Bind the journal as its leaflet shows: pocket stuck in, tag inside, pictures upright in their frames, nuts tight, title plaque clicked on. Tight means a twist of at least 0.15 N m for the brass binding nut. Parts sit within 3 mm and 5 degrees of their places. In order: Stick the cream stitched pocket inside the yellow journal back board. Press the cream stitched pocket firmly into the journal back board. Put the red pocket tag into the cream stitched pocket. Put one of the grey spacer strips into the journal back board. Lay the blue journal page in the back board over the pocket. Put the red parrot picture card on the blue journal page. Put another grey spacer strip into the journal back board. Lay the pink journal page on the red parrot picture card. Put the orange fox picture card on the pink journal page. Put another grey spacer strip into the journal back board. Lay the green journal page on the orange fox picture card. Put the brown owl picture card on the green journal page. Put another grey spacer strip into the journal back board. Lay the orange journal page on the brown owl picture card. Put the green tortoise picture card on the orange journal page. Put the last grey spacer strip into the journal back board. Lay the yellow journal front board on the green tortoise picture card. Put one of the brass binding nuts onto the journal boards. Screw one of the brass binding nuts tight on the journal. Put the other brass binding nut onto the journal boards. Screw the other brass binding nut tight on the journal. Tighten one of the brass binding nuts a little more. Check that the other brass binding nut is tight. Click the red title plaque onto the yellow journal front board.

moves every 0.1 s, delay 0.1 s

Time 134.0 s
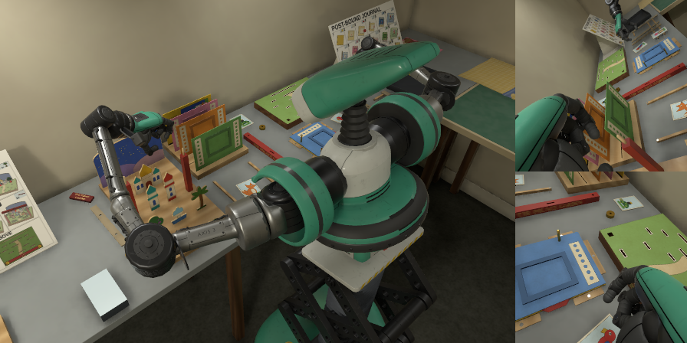C543 R582724585513590459402516506039t515510616i516584616m506544574r490540566l479539560e641680535 L433682473515597521443526422017t517476607i517431608m506457574r490459566l479461560e445673378

R501508502508474509500e491505505
R501508502508474509500
R501508502509473509500
R501509502508473509500
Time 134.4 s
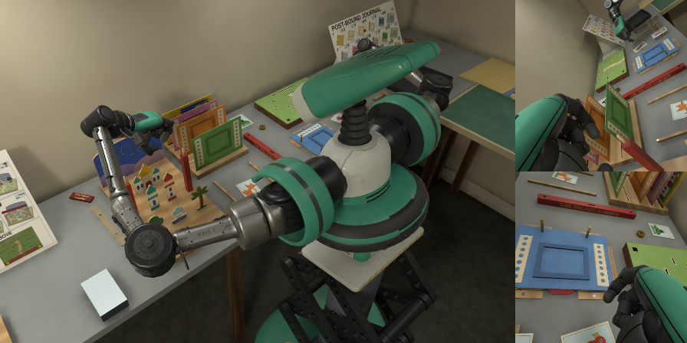C543 R582728587513596475405505471039t515510616i516584616m506544574r490540566l479539560e637683537 L433682473515597521443526422017t517476607i517431608m506457574r490459566l479461560e445673378

R502509502508473509500
R502509502508474508500
R502508502508475508500
R502507502507478507500
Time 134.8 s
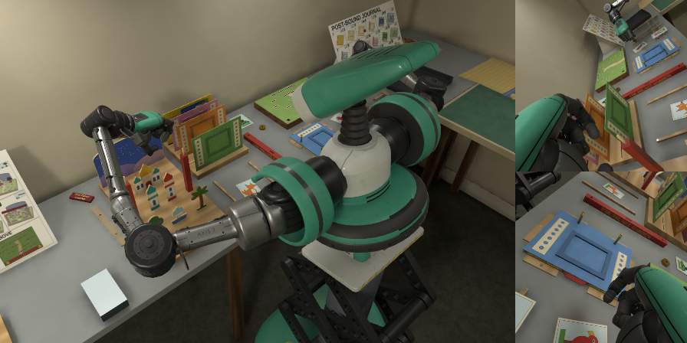C543 R582732588508599491422500437039t515510616i516584616m506544574r490540566l479539560e634686539 L433683473515597521443526422017t517476607i517431608m506457574r490459566l479461560e445673378

R501505502505483506500
R501503501503489503500
R500502500501494502500
hold
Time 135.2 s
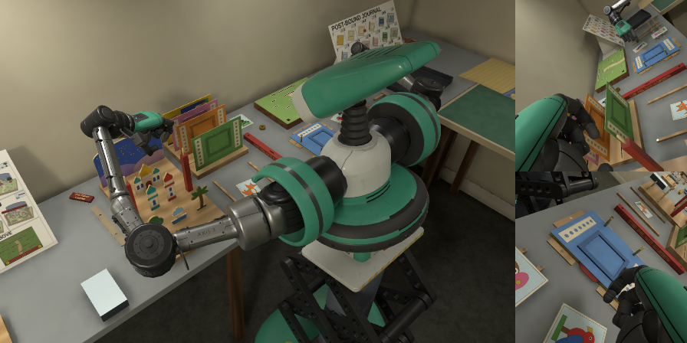C543 R582734590501600499440500420039t515510616i516584616m506544574r490540566l479539560e632687540 L433683473515597521443526422017t517476607i517431608m506457574r490459566l479461560e445673378

R500500500500500500500
hold
hold
hold
R500505501
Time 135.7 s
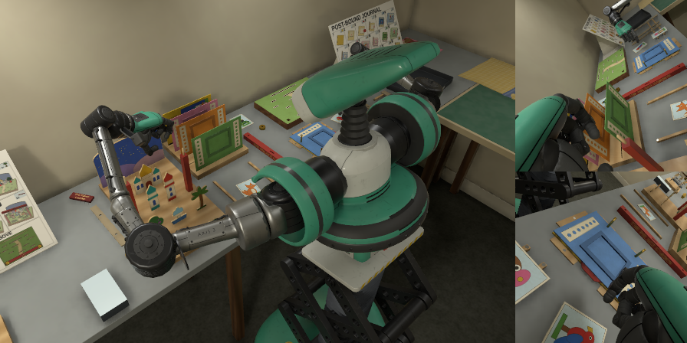C543 R582735590500600500441500419039t515510616i516584616m506544574r490540566l479539560e632687540 L433683473515597521443526422017t517476607i517431608m506457574r490459566l479461560e445673378

R500512502
R500521502
R500525502
R500522501
